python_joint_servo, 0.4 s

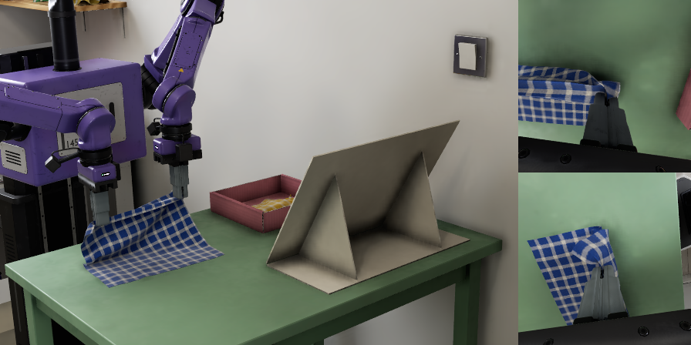R joints 136 51 48 130 -47 -83 15, 382 -177 98, 1 1 -100, -97 26 0, 2. L joints 143 6 46 108 -22 -62 61, 422 10 117, 3 -2 -100, 31 95 -1, 3. Torso joints 664. Base. Camera 1769 -1172 685, -66 70 -28, 74 68 -3
right.servo_j([2.368, 0.891, 0.841, 2.272, -0.819, -1.454, 0.256])
right.gripper.move(0.002)
left.servo_j([2.496, 0.113, 0.804, 1.877, -0.384, -1.081, 1.056])
left.gripper.move(0.003)
torso.move(0.664)
base.move(0.000, 0.000, 0.000)

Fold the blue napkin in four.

right.servo_j([2.323, 0.851, 0.842, 2.181, -0.822, -1.444, 0.199])
right.gripper.move(0.000)
left.servo_j([2.421, 0.073, 0.785, 1.744, -0.371, -1.124, 1.012])
left.gripper.move(0.006)
base.move(0.000, 0.000, -0.001)
